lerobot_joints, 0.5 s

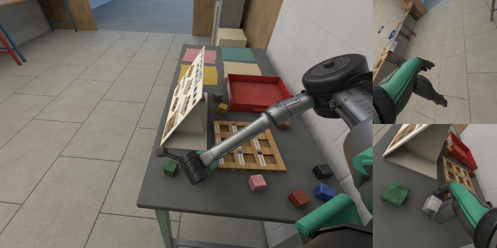R joints 87 48 -126 124 -143 89 -37, 358 -219 24, 0 1 -100, 62 -78 -1, 34, tips 15 19 124, 23 69 125, 6 69 125, -10 40 61, -21 39 55. L joints 14 62 24 112 65 -95 9, 431 444 332, 0 0 -100, -100 0 0, 96, tips 15 12 123, 21 -106 124, 4 -106 125, -13 -107 122, -28 -104 102. Torso joints 332. Base. Head -25 42. Camera 96 -35 572, 64 -31 -70, -42 -91 2
{"right_j1.pos": 86.8, "right_j2.pos": 48.2, "right_j3.pos": -126.0, "right_j4.pos": 124.3, "right_j5.pos": -143.1, "right_j6.pos": 88.6, "right_j7.pos": -36.6, "right_grip.pos": 36, "right_thumb_x.pos": 15.1, "right_thumb_y.pos": 19.3, "right_thumb_z.pos": 124.0, "right_index_x.pos": 23.2, "right_index_y.pos": 68.5, "right_index_z.pos": 124.9, "right_middle_x.pos": 6.2, "right_middle_y.pos": 68.5, "right_middle_z.pos": 124.8, "right_ring_x.pos": -9.6, "right_ring_y.pos": 40.1, "right_ring_z.pos": 61.4, "right_little_x.pos": -20.6, "right_little_y.pos": 39.5, "right_little_z.pos": 55.2, "left_j1.pos": 14.1, "left_j2.pos": 62.4, "left_j3.pos": 23.6, "left_j4.pos": 112.0, "left_j5.pos": 65.5, "left_j6.pos": -95.1, "left_j7.pos": 9.3, "left_grip.pos": 100, "left_thumb_x.pos": 15.0, "left_thumb_y.pos": 12.0, "left_thumb_z.pos": 123.1, "left_index_x.pos": 21.1, "left_index_y.pos": -105.6, "left_index_z.pos": 124.2, "left_middle_x.pos": 4.0, "left_middle_y.pos": -106.2, "left_middle_z.pos": 125.3, "left_ring_x.pos": -12.6, "left_ring_y.pos": -106.9, "left_ring_z.pos": 121.5, "left_little_x.pos": -28.2, "left_little_y.pos": -104.4, "left_little_z.pos": 102.2, "t1.pos": 331.6, "forward.pos": 0.0, "left.pos": 0.0, "turn_left.pos": 0.0, "pan.pos": -25.0, "tilt.pos": 42.0}

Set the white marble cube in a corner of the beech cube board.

{"right_j1.pos": 90.2, "right_j2.pos": 50.8, "right_j3.pos": -124.8, "right_j4.pos": 128.3, "right_j5.pos": -140.9, "right_j6.pos": 90.9, "right_j7.pos": -38.6, "right_grip.pos": 20, "right_thumb_x.pos": 17.2, "right_thumb_y.pos": 46.7, "right_thumb_z.pos": 116.4, "right_index_x.pos": 21.7, "right_index_y.pos": 54.2, "right_index_z.pos": 120.9, "right_middle_x.pos": 5.9, "right_middle_y.pos": 54.7, "right_middle_z.pos": 119.9, "right_ring_x.pos": -9.5, "right_ring_y.pos": 41.0, "right_ring_z.pos": 57.2, "right_little_x.pos": -21.0, "right_little_y.pos": 40.5, "right_little_z.pos": 52.4, "left_j1.pos": 14.0, "left_j2.pos": 62.4, "left_j3.pos": 23.8, "left_j4.pos": 112.1, "left_j5.pos": 65.5, "left_j6.pos": -95.2, "left_j7.pos": 9.3, "left_grip.pos": 100, "left_thumb_x.pos": 15.0, "left_thumb_y.pos": 12.0, "left_thumb_z.pos": 123.1, "left_index_x.pos": 21.1, "left_index_y.pos": -105.6, "left_index_z.pos": 124.2, "left_middle_x.pos": 4.0, "left_middle_y.pos": -106.2, "left_middle_z.pos": 125.3, "left_ring_x.pos": -12.6, "left_ring_y.pos": -106.9, "left_ring_z.pos": 121.5, "left_little_x.pos": -28.2, "left_little_y.pos": -104.4, "left_little_z.pos": 102.2, "t1.pos": 331.7, "forward.pos": 0.0, "left.pos": 0.0, "turn_left.pos": 0.0, "pan.pos": -25.0, "tilt.pos": 42.0}
